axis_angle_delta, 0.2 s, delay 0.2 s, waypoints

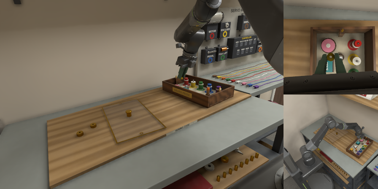R 748 -223 109, 36 7 -93, 19 -98 0, 19. Base. Camera 27 353 381, 85 -37 -38, -44 -90 -9

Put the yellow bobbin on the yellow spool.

position: -0.8 -8.3 -0.5; rotation: -0.51 -0.37 -0.78 0.2; gripper: 1.3
base: 0.0 0.0 0.0
